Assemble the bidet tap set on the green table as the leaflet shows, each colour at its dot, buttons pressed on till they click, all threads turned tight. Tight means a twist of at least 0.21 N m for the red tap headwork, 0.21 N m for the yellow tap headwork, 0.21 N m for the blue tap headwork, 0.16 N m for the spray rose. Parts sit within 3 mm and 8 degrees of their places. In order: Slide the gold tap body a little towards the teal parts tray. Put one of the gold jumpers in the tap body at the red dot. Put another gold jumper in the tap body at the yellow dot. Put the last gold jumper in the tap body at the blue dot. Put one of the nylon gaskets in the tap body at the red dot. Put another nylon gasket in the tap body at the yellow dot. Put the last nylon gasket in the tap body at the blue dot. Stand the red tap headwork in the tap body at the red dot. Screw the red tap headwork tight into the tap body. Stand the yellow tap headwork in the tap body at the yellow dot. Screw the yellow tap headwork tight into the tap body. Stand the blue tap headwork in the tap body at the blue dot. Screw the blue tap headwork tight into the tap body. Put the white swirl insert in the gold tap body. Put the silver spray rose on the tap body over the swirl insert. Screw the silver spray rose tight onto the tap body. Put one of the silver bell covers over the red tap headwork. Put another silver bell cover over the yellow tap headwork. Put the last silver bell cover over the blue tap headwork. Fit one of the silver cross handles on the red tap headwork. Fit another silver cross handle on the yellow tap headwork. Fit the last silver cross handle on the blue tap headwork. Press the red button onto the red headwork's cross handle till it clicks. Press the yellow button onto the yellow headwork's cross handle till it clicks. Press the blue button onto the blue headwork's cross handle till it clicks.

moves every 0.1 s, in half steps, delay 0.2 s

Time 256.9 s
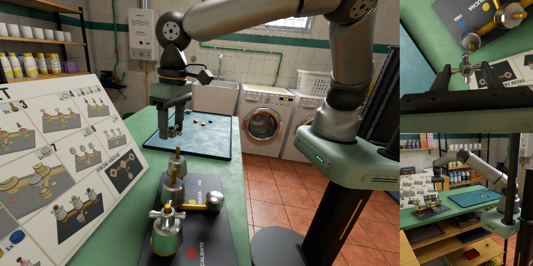C523 R483548355500600500459500409056e569465361

R518496403500464500500e507518474
R514510424500466498500
R509520453498468500500
R506526476498470500500
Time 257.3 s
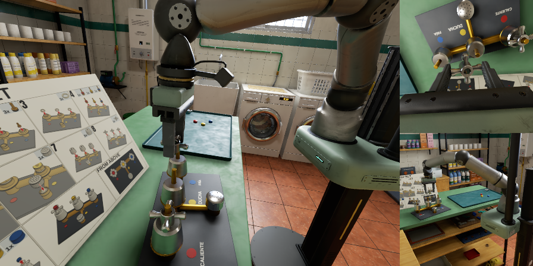C523 R488547330500600501489501401056e573470354

R500516492500480500500
R500506500500494500500
R500500502
hold
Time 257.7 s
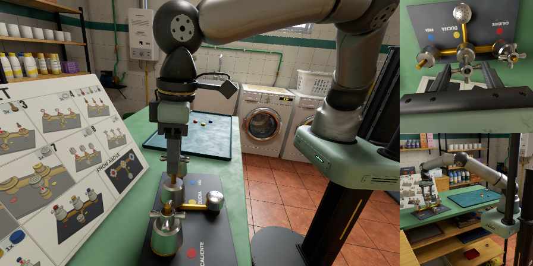C523 R488550327500600500504500400056e572471353

hold
R500504500
R500508500
R500512500
R500512500
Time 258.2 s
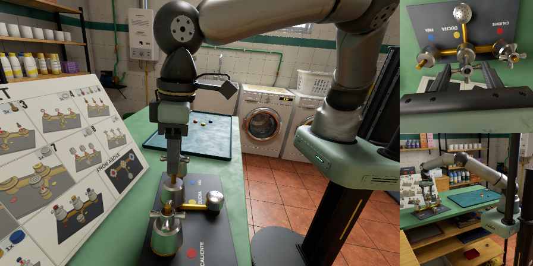C523 R488551327500600500503500400056e572471353

R500512500
R500514500
R500518500
R500500500
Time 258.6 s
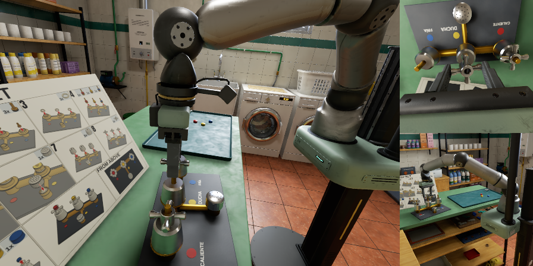C523 R488552327500600500503500400056e572471353

hold
hold
hold
hold
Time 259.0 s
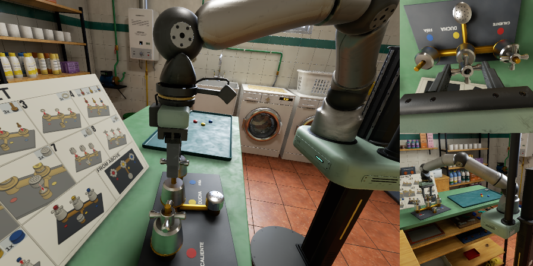C523 R488552327500600500503500400056e572471353

hold
R500498500
R500494500
R500492500
R500494500
hold
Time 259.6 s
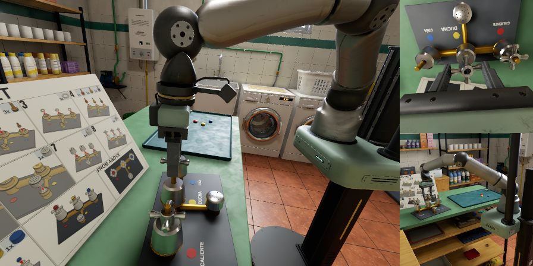C523 R488552327500600500503500400056e572471353

R500498500
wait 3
R504500501
R506502501
R504506499
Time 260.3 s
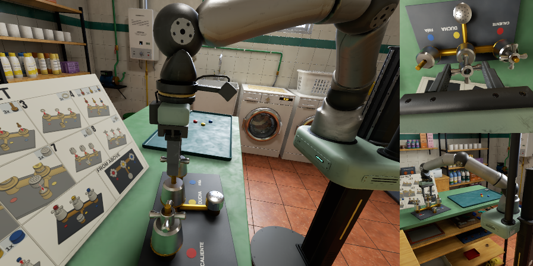C523 R488551327500600500503500400056e572471353

R500510500
R500510500
R500512500
R500516500
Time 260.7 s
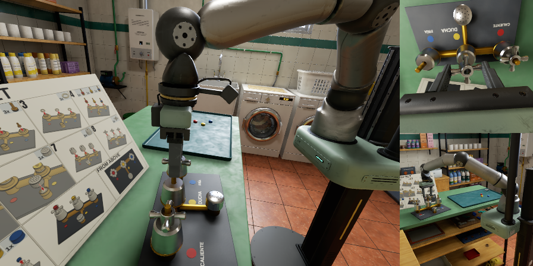C523 R489552327500600500503500400056e573471353

R500500500
hold
hold
hold
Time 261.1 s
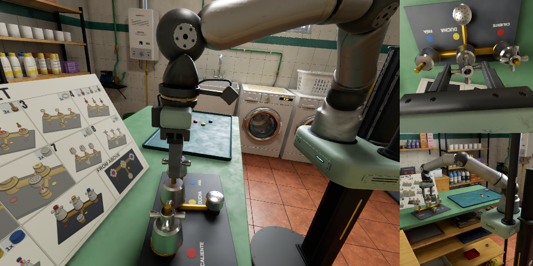C523 R489552327500600500503500400056e572471353

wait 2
R500496500
R500494500
R500490500
R500492500
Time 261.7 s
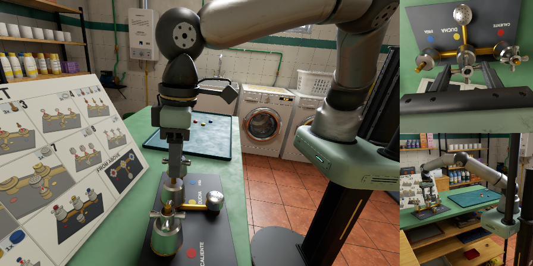C523 R489552327500600500503500400056e572470353

R500494500
hold
hold
hold
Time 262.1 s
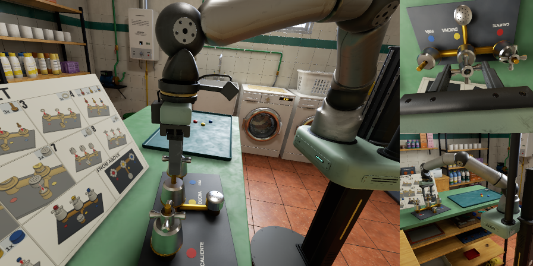C523 R489551327500600500503500400056e573470353

R500502500500500498500
R502502500501500494500
R502504502501500494500
R500508502501500496500
R500510500
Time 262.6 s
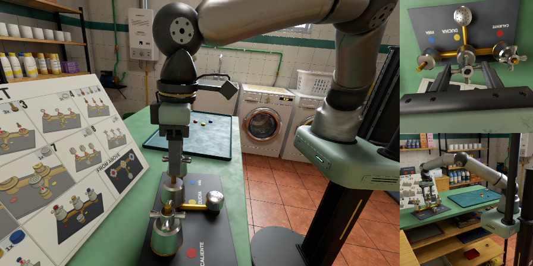C523 R489551327503600500503500400056e571471354

R500512500
R500512500
R500516500
R500520500
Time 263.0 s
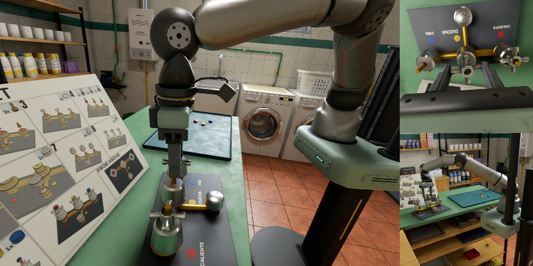C523 R489553327504600500503500400056e571472353

R500500500
hold
R500492502500500500490
R500500500500500500490
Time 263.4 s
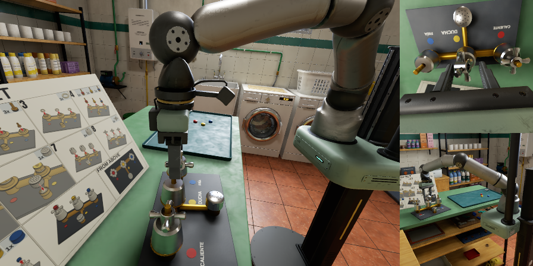C523 R489553327504600501503500400046e570472354

R500500500500500500490
R500500500500500500490
R500500500500500500466
hold
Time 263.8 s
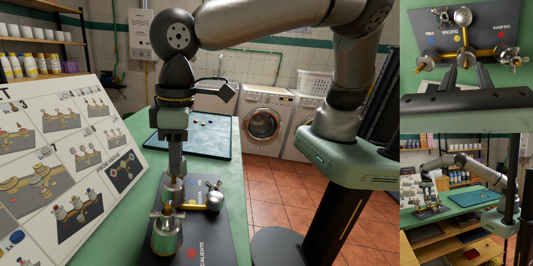C523 R489553327504600501503500400026e570472354

hold
R502482502500500500540
R505464503498502500540
R519460513494520499540
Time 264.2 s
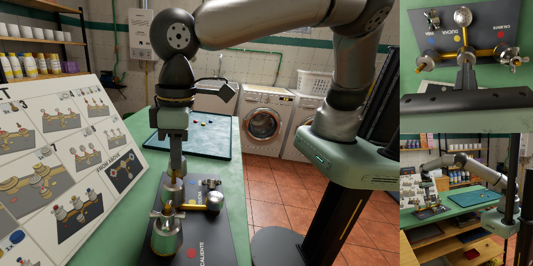C523 R489551327504600501503500400000e571471354

R536472526489542498519
R553490541478560494500
R563506551470574492500e550426537
R563522561466582484500e537438544
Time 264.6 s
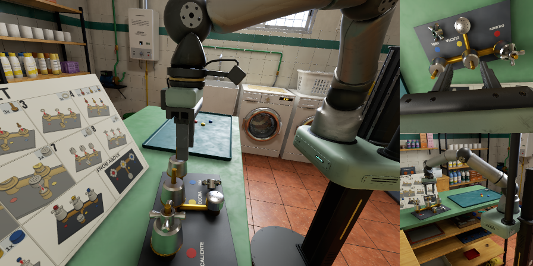C523 R497546333505599489475491404050e578460358

R560538566462584475500e514452552
R545552564459582467500
R532560559460580463500
R517564544464572460500
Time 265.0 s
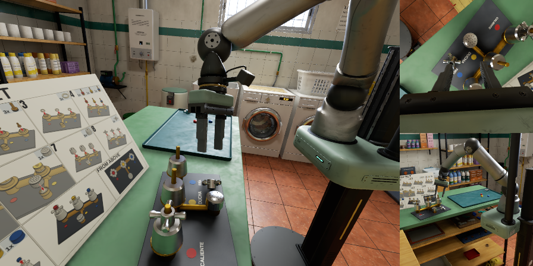C523 R509553346505591458420478443050e581449369

R505562527468560460500
R496552511475542468500e443542509
R494540501484524481500
R497526496492510491500
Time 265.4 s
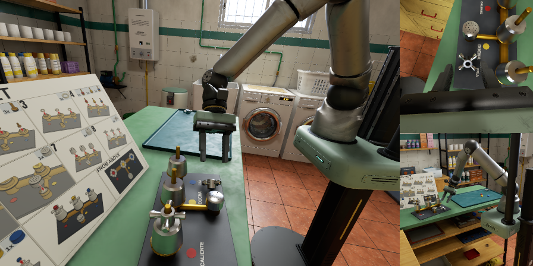C523 R511566353504577436401497489050e569455375

R498516500
hold
hold
hold
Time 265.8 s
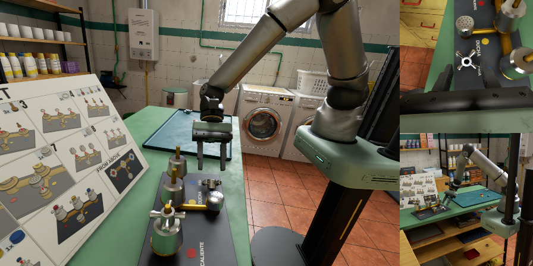C523 R510570353504574433400500494050e565459375

R500508492498500500500
R501518484
R502524477
R502526477
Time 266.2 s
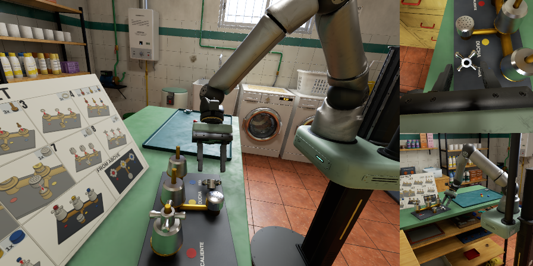C523 R510572352504574432400500494050e565459375

R500522480
R501516484
R502510489
R501506496
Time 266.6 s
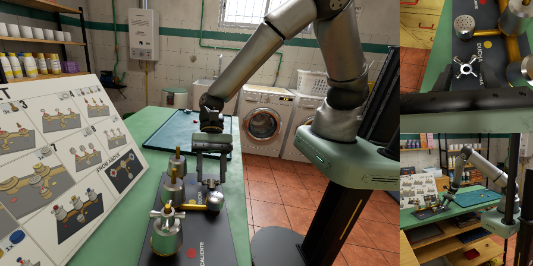C523 R511577347504574433400500494050e563463372

hold
hold
R500500500500498500460
R500500500500498500460
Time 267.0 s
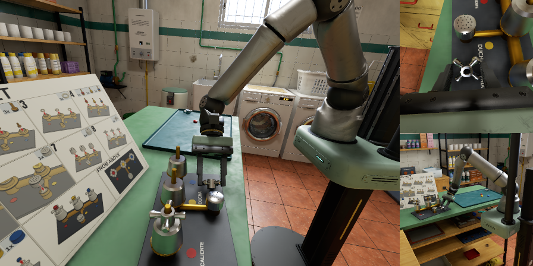C523 R511578346504574432400500494050e563463372

R500500500500500500467
hold
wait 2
R496470499510492508500
R489438494522484516500e554458483
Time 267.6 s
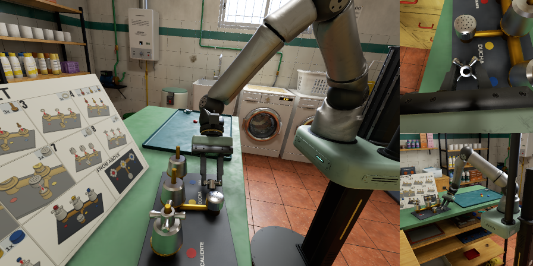C523 R511578346505574433400500493031e563464372

R473416477531474520500e566458471
R455408458537466523500e560474462
R438410445541462522500e543500451
R430422436543460522500
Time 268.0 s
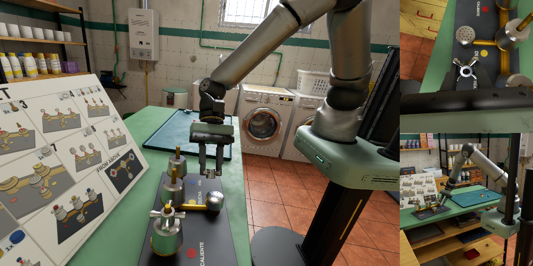C523 R507564343504585447403490477031e575456366

R433444440545458520500
R444464452544458514500
R461492469541458510500
R477516486534462508500
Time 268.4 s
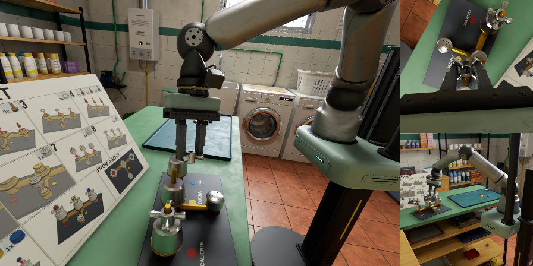C523 R493549330502598479417490445031e576465355

R491516496519478504500
R498506500506494501500
hold
hold
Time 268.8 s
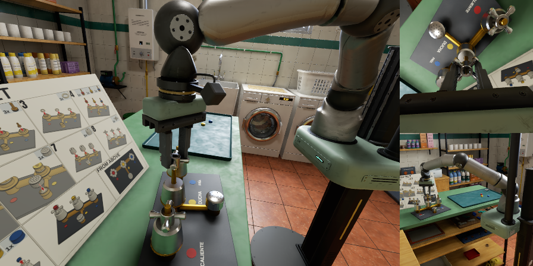C523 R488550327500600500432500427031e574473350

hold
R500504500
R500508500
R500510500
R500510500
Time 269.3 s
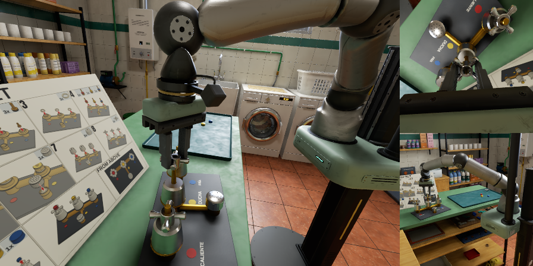C523 R488551327500600500432500427031e573473350

R500512500
R500512500
R500512500
R500510500
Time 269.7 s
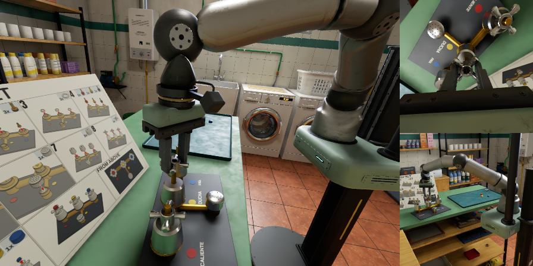C523 R488553327500600500432500427031e573474350

R500510500
R500510500
R500510500
R500510500
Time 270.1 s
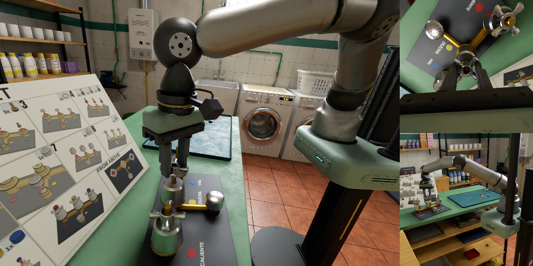C523 R488556327500600500432500427031e573475350

R500510500
R500512500
R500512500
R500510500
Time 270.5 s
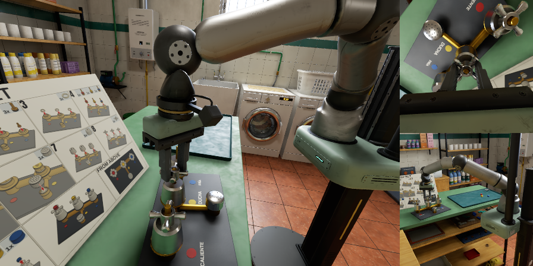C523 R488558327500600500432500427031e572475349

R500508500
hold
R500502500
hold
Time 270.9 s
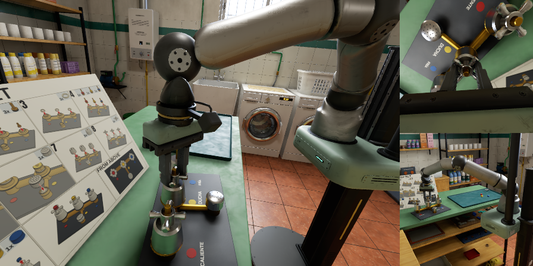C523 R488561327500600500432500427031e572476349

hold
R500502500500500500513
hold
hold
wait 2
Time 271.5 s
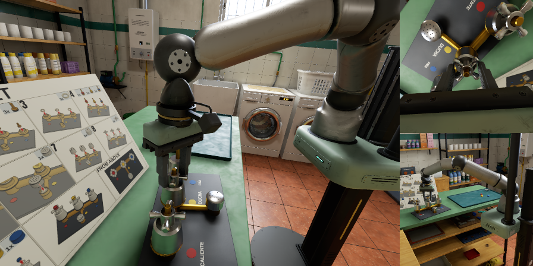C523 R488561327500600500432500427044e572476349

hold
R500470500e508492498
R502440508500498500503
R501424536500494500500
R498426572500492500500
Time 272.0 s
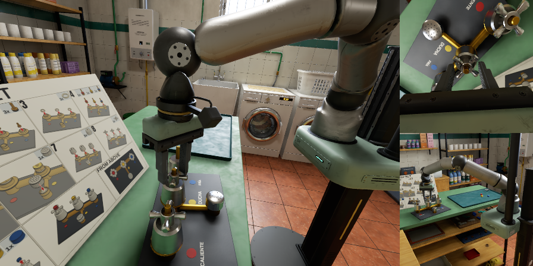C523 R488556327500600500432500427044e573476349

R497450600500492500500
R498480615500492500500
R498502623502492500500e495470538
R498512625502492500500e491478536
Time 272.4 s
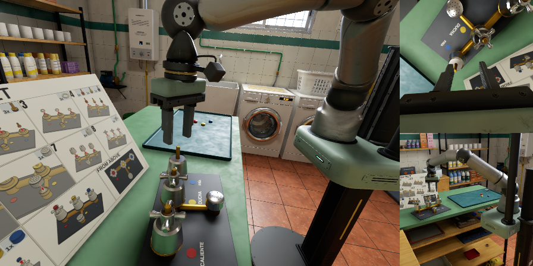C523 R488544348500600499437499422047e575462358

R498516625500492500500e483480540
R496516625500492500500
R498518623500492500500
R498518623500490500500
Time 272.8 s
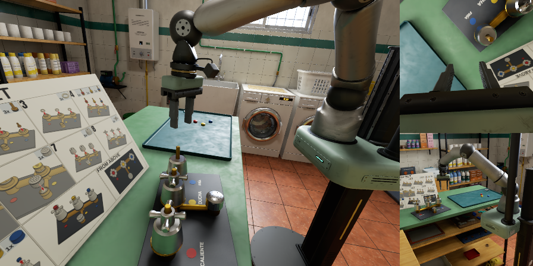C523 R487547376500600500442499419047e572457367

R498516625502490500500
R498518625502492500500e470502547
R498518623500492500500e469506549
R498518623500490500500e466508556
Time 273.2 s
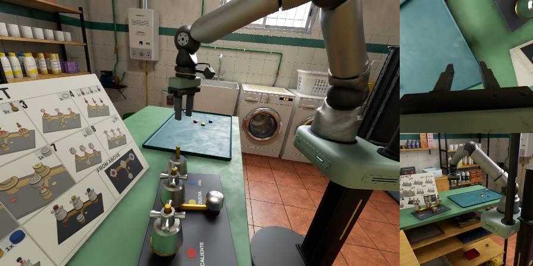C523 R487550400500600500447500415047e568456376

R498516625500490500500e467510560
R498516623500490500500
R498518623502490500500
R498516623502492500500
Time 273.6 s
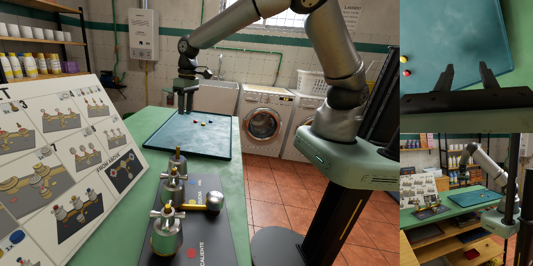C523 R486554427500600499454499411047e560457389

R498518623500492500500
R498516625500490500500e468528574
R498518625500490502500e470534573
R498518623500492502500
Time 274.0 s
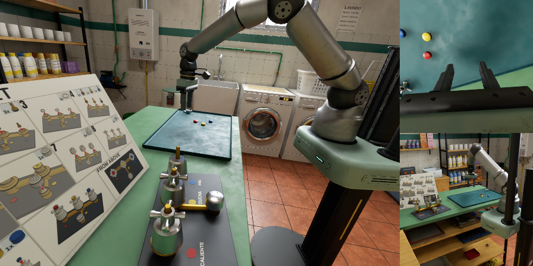C523 R485558458501600500461500408047e551464408

R498518625500492500500
R496516625500492500500
R498518623500492502500
R499518618500492502500
